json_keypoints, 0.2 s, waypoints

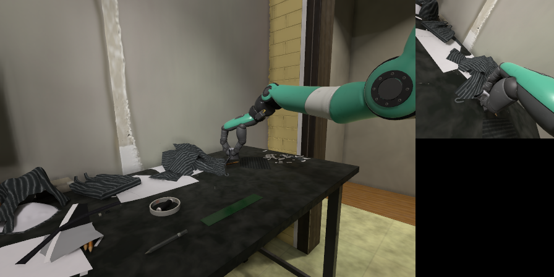R 758 -150 830, 20 -4 -98, 93 31 18, 0, tips 22 50 151, 30 69 153, 6 70 153. Camera 194 430 1036, 76 -62 -18, -64 -77 -4
{"arm": {"points": [733.1, -145.9, 947.7, 748.3, -153.5, 828.5, 767.0, -147.3, 832.2], "thumb": [22.3, 50.5, 150.8], "index": [29.7, 69.5, 153.0], "middle": [6.1, 70.2, 153.1]}}

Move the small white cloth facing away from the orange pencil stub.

{"arm": {"points": [677.5, -148.3, 947.7, 704.5, -159.9, 831.0, 723.0, -154.2, 836.4], "thumb": [22.3, 53.1, 150.0], "index": [29.6, 66.9, 152.1], "middle": [6.1, 69.9, 153.0]}}
